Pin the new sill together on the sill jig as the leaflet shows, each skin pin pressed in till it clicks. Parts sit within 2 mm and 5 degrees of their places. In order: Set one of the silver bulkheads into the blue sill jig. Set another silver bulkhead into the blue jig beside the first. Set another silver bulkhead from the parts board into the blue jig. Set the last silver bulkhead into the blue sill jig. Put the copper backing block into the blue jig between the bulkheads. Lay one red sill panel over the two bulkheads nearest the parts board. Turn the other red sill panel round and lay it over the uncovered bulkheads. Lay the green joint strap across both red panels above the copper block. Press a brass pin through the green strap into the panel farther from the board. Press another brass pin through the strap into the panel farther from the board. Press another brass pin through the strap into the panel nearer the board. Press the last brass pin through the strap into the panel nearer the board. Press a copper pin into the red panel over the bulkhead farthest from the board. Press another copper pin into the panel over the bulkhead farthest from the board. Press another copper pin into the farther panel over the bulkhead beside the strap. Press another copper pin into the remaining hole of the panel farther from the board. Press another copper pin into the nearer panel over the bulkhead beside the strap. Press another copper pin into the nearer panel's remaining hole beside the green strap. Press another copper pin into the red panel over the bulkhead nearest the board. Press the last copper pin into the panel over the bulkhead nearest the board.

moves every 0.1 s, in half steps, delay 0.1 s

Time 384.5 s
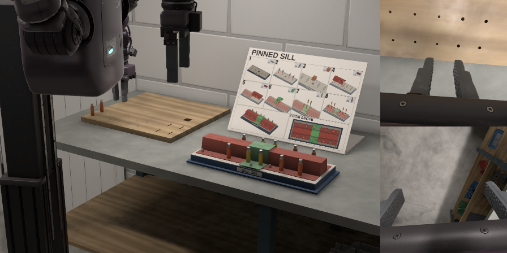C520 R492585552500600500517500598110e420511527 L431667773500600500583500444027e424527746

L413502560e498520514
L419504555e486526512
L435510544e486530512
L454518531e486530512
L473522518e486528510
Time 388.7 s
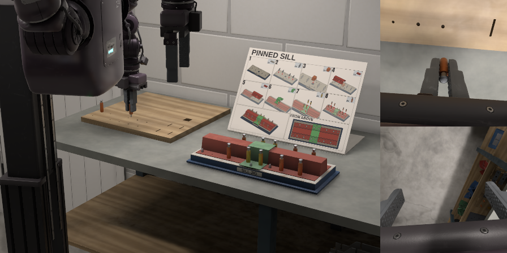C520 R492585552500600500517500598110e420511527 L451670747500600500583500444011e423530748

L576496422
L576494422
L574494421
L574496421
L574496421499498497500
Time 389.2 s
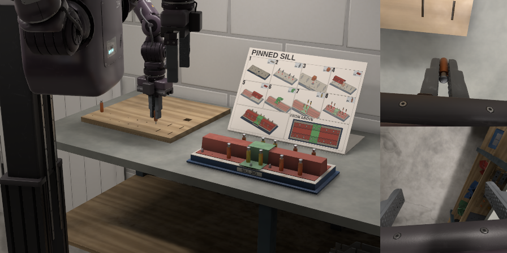C520 R492585552500600500517500598110e420511527 L473669726500600500583500444011e435542757

L576494422
L574494421
L576496422
L576496422
L574500421
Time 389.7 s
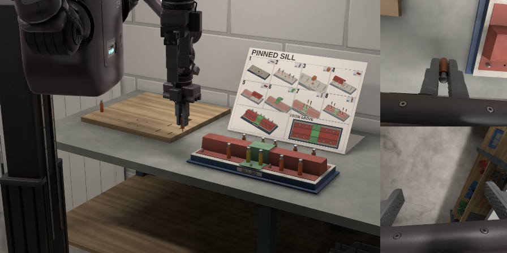C520 R492585552500600500517500598110e420512527 L495667705501600500583499445011e458566761

L571504424
L562512432e589570460
L550518443e575550457
L536522461500500500500e549538468
L518526477e528526480
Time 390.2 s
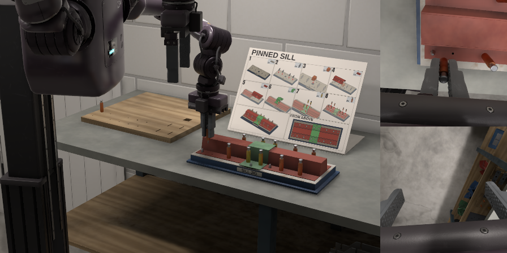C520 R492585552500600500517500598110e420512527 L512671688500600500584500445011e480584752

L506524489
L501516498
L497508501
hold
hold
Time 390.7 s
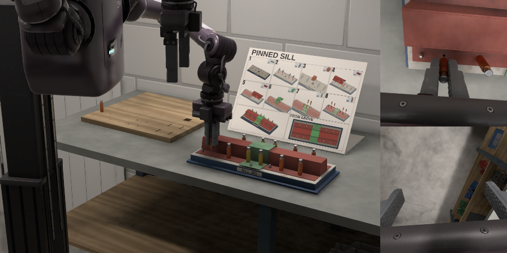C520 R492585552500600500517500598110e420512527 L513676687500600500584500445011e481586750

hold
L498502499
L498506499
L498508499
L498510499
L498514499
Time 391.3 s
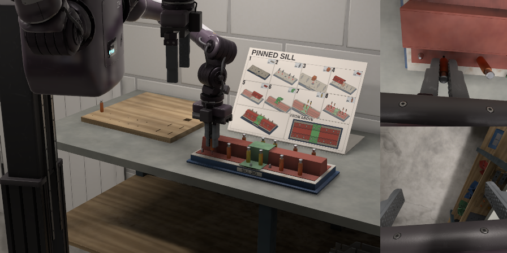C520 R492585552500600500517500598110e420512527 L513678687500600500584500445011e482587750

L498516499
L498518499
L498520499
L498522499
L498520499
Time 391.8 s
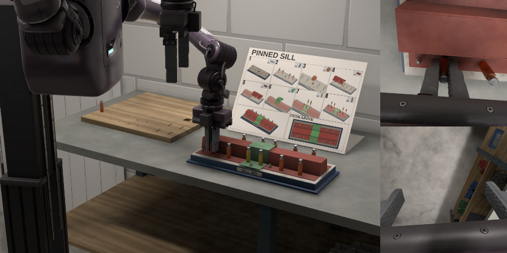C520 R492586552500600500517500598110e420512527 L513681687501600500584500445011e482588749

L500500500
hold
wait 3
L500498500501500498500
L499498502
hold
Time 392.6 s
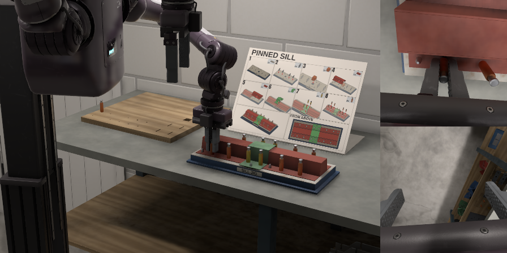C520 R492585552500600500517500598110e420512527 L513681687500600500583500445011e482588749

hold
L499498502501498498516
hold
hold
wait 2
L498498499
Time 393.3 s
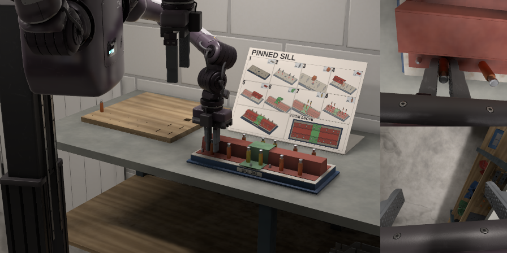C520 R492585552500600500517500598110e420512527 L513680687501600500584499446027e482588750

L498498499
hold
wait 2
L498476499
L497450501
L492432504
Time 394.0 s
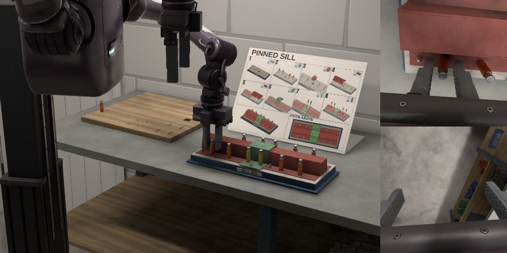C520 R492585552500600500517500598110e420512527 L514675687501600500584499446027e481586750

L486426512e492464512
L471444531e471454524
L456470551
L440490569
L432500579
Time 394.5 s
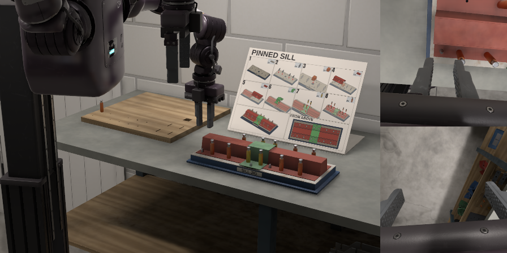C520 R492586552500600500517500598110e420512527 L504663698501600500584499446027e468573758

L428502584499502502500
L426502583
L429502582
L428504584
L428502584
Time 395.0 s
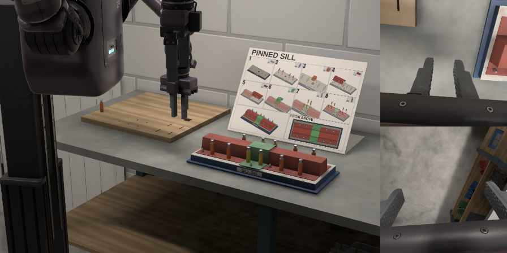C520 R492585552500600500517500598110e420512527 L484664721500600500584500445027e438551760

L428502584
L426502583
L426502583500502500500e443452462
L428502584e452464465
L429504582e461470470
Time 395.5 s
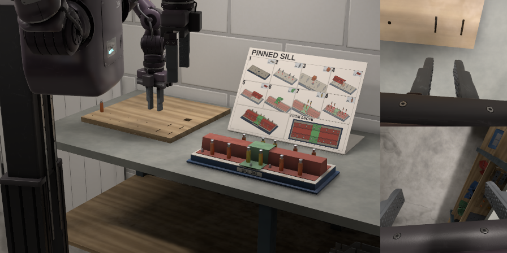C520 R492585552500600500517500598110e420511527 L464665744500600500583500445027e420535749

L429504582e470478475
L428502584e483480480
L426502583502502501500e512472489
L427502581e528476497
L429504582e530488504
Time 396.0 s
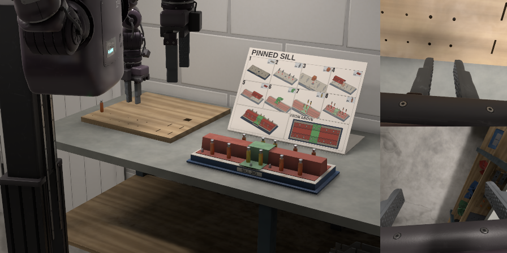C520 R492585552500600500517500598110e420511527 L444666767500600500583500444027e419528745

L429504582e526502511
L429502582e513510513
L429502582
L430502580
L433504575
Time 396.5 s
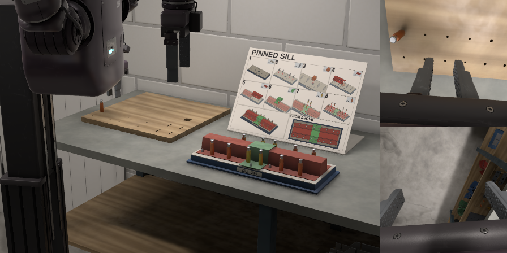C520 R492585552500600500517500598110e420511527 L424667790500600500583500444027e422532749

L447510560
L460516544e487536513
L477520524e486532510
L489520509
L496512501
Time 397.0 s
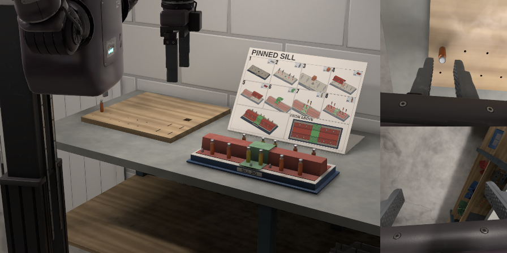C520 R492585552500600500517500598110e420511527 L415672801500600500583500444027e420541752

hold
hold
L498514499
L498530499
L501540498
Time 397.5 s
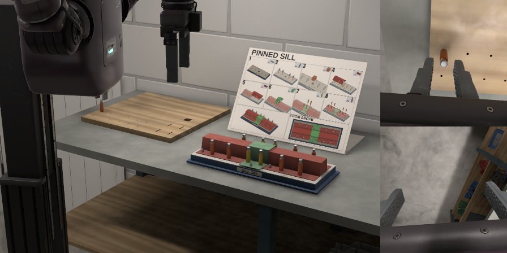C520 R492585552500600500517500598110e420511527 L415676801500600500583500444027e421544754

L499544497
L498532499
L499518497
L499506497
L499500497
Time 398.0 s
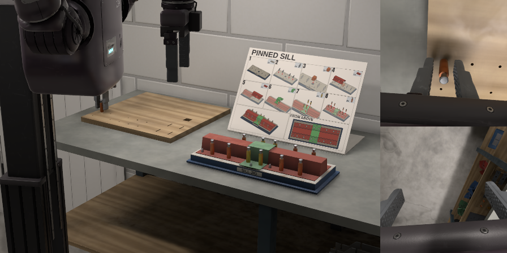C520 R492585552500600500517500598110e420511527 L415684801500600500583500444027e421550756

hold
L499498497500500500473
hold
hold
hold
hold
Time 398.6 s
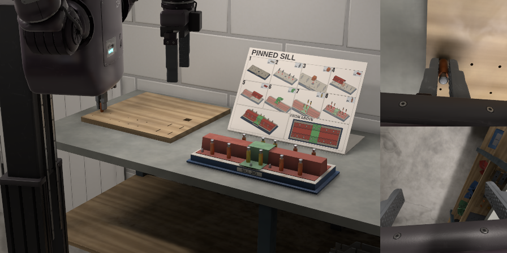C520 R492585552500600500517500598110e420511527 L415684800500600500583500444011e421550756

hold
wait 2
L498484499
L499470497
L505460491
L516454482
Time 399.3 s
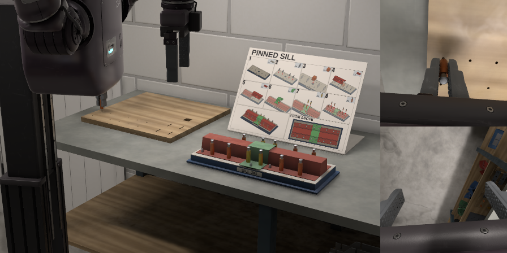C520 R492585552500600500517500598110e420511527 L416678800500600500583500444011e421545754

L539462464
L560476444e501460484
L574486434e502468486
L578490429e506476489
L579494427
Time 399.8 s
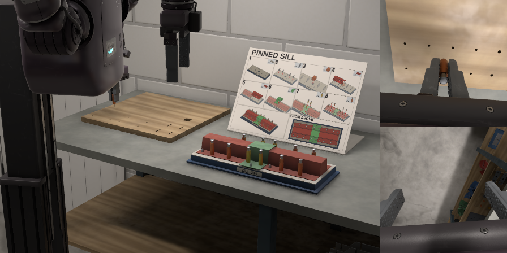C520 R492585552500600500517500598110e420511527 L433672785500600500583500444011e422535750

L580496429
L578498429
L579498427
L579496427e508510507
L579498427
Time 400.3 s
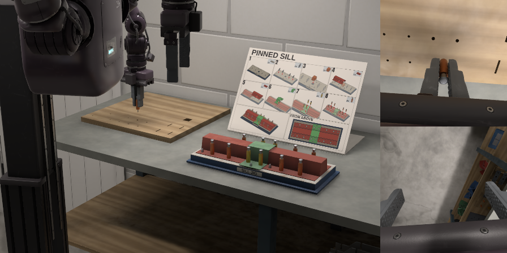C520 R492585552500600500517500598110e420512527 L456671766500600500583500444011e426534751

L578498429
L578496429500498500500
L578496429
L578498429e536544524
L578498429e540552526
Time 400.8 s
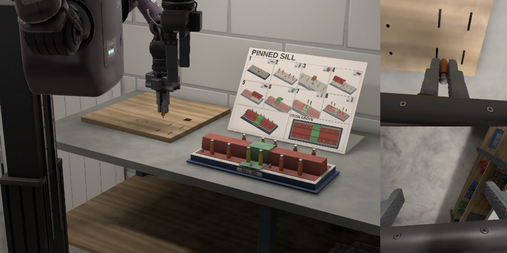C520 R492585552500600500517500598110e420512527 L478671747500600500583501445011e434542756

L580496429
L579498427
L579498427
L580496429
L578496429500498500500
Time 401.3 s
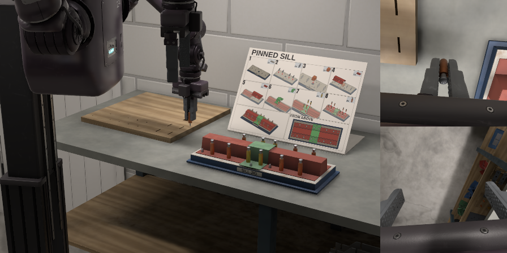C520 R492585552500600500517500598110e420511527 L502670727500600500583500444011e451559761

L576500428
L576502430
L567506438
L557508449501500498500
L540510461
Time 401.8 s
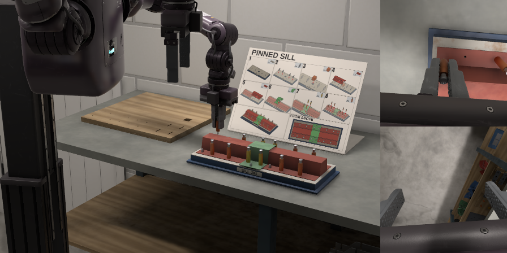C520 R493585552500600500517500598110e420512527 L522672710500600500584500445011e471577757

L523514474
L513514487
L504512495
hold
L498502499
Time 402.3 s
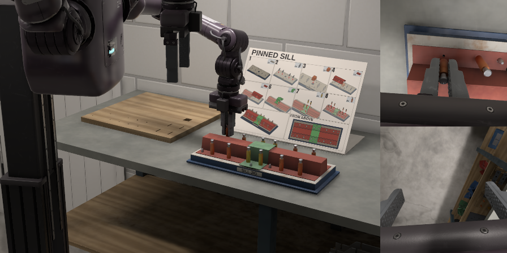C520 R492585552500600500517500598110e420512527 L526675706500600501584500445011e476582754

hold
hold
L498502499
L497506501
L497510501
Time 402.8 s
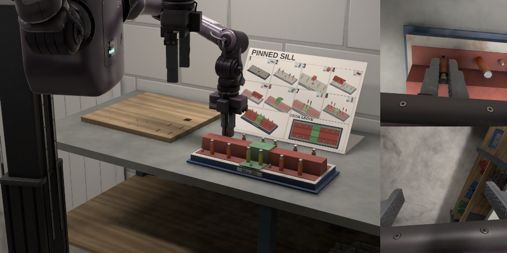C520 R492585552500600500517500598110e420512527 L526676707500600501584500445011e476582754

L498512499
L498512499
L498514499
L497518501
L497522501
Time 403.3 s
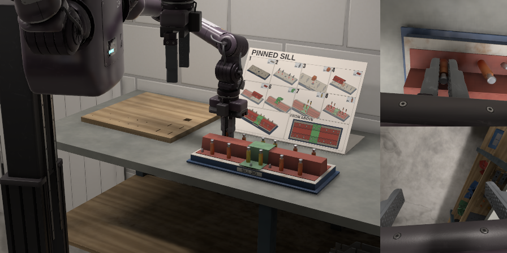C520 R492585552500600500517500598110e420511527 L526679706500600501584500445011e476583754

L497524501
L497526501
L497522501
L501500503
hold
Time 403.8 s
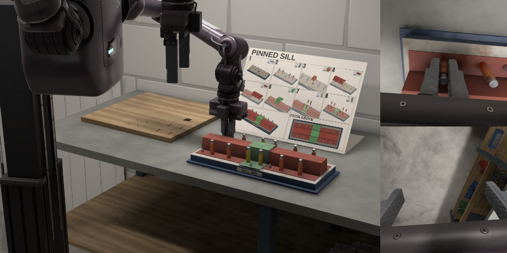C520 R492586552500600500517500598110e420511527 L526681707500600500584500445011e477584753

hold
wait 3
L499498502501498498500
hold
L499498502501500498500
hold
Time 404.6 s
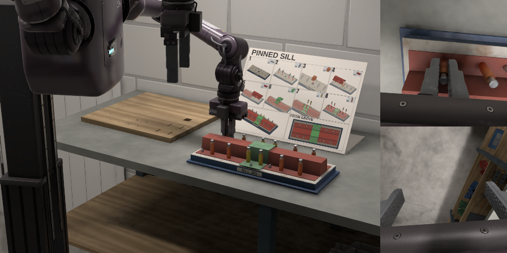C520 R492585552500600500517500598110e420512527 L526681707500600500584500445011e476583753

hold
L501498503501500498516
hold
hold
hold
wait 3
